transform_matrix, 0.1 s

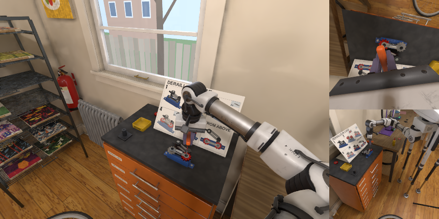R 691 -170 144, 1 0 -100, 29 96 0, 15. Base. Head -8 33. Camera 258 -12 594, 83 -12 -55, -14 -99 0
matrix: -0.956 0.293 0.014 0.691 0.293 0.956 0.001 -0.170 -0.013 0.005 -1.000 0.144; gripper: 0.015
base: 0.000 0.000 0.000
head: -0.138 0.577

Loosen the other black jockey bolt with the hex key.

matrix: -0.990 0.142 0.009 0.692 0.142 0.990 0.004 -0.171 -0.008 0.005 -1.000 0.148; gripper: 0.000
